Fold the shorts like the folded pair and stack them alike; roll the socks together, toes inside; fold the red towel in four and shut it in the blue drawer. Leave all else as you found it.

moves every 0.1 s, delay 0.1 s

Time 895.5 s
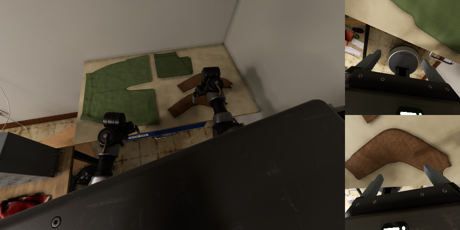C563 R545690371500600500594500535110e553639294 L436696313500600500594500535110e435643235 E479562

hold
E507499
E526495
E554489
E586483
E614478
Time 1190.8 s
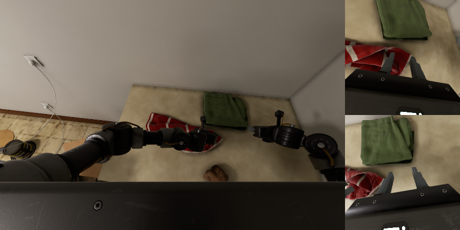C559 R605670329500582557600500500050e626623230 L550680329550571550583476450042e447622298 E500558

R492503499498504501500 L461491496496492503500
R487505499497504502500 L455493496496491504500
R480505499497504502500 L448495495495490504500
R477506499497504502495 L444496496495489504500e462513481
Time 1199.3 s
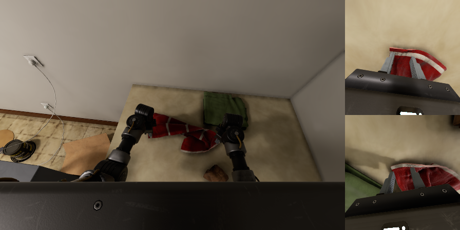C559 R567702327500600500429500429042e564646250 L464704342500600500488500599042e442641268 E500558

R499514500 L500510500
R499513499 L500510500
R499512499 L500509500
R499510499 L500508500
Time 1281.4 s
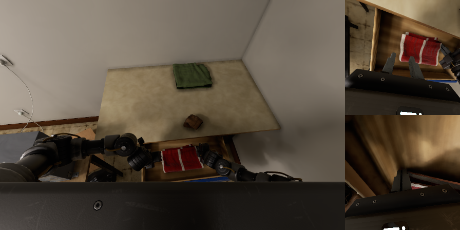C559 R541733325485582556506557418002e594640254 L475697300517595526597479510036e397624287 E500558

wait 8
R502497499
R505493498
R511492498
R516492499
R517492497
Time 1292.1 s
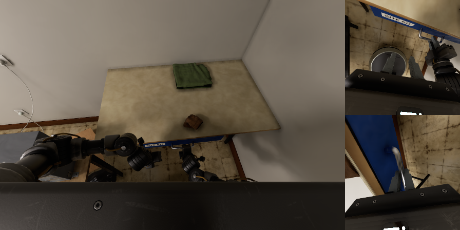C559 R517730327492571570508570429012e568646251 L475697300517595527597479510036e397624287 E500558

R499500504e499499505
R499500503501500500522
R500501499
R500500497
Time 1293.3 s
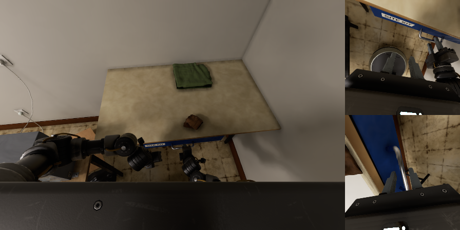C559 R517726323492571570508571430037e571646248 L475697300518595526597479510036e397624286 E500558

R506480479499500500500
R508479479499500501510e523498488 L500499499500500500517
R513477479499500501500e528496489 L499498499
R519476478498500501511e531494488 L499496498500500500513
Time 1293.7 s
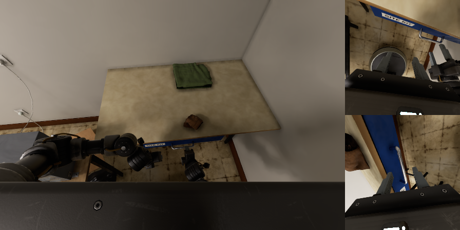C559 R521716313492572569507570429053e583645241 L475697299518595526597479510055e397624286 E500558

R524476479498500501500 L499495498
R526476480498500500513 L498495497500500500512
R527477482497500500500 L497496497
R527479485497500500512 L497497498500500500511
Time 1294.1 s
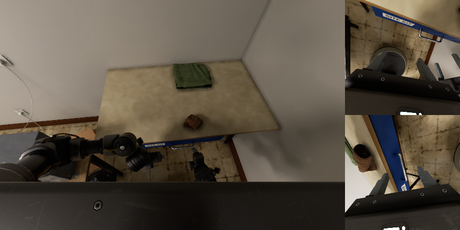C559 R530707305491574567507567427077e592642237 L474695298518595526597479510080e396624286 E500558

R527482487498500500500e531487494 L497498498
R527484489498500500511 L497498498500500500510
R526485492497500500500 L497498497
R525487493497500499510 L497498498500500500508
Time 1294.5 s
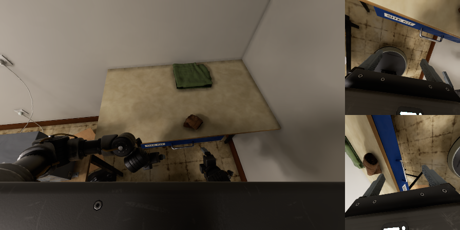C559 R541699300491576564507564424100e606637233 L473694298518595526597479510102e395624286 E500558

R525488495498500499500 L496499498
R522490496498500499500 L496499498
R514494498
hold
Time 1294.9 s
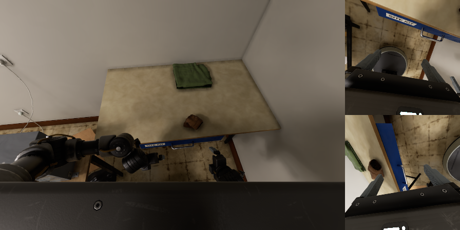C559 R551694297492579561508562422110e617630232 L472693297518595526597479510110e394623285 E500558

hold
R499500500
hold
hold
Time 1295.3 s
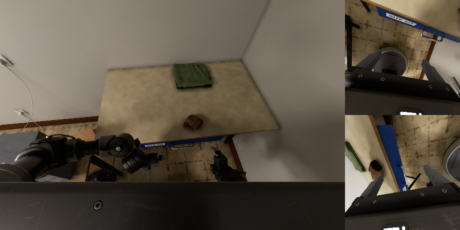C559 R551694297492579561508562422110e617630232 L472693297518595526597479510110e394623285 E500558

hold
hold
hold
hold
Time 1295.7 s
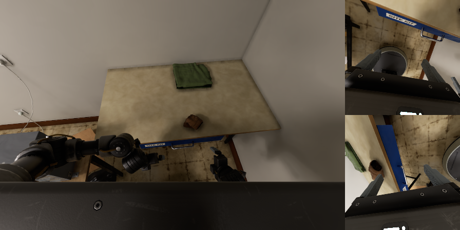C559 R551694297492579561508562422110e617630232 L472693297518595526597479510110e394623285 E500558

hold
hold
hold
hold
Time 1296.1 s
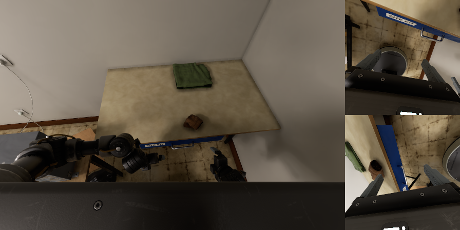C559 R551695297492579561508562422110e617630232 L472693297518595526597479510110e394623285 E500558

done
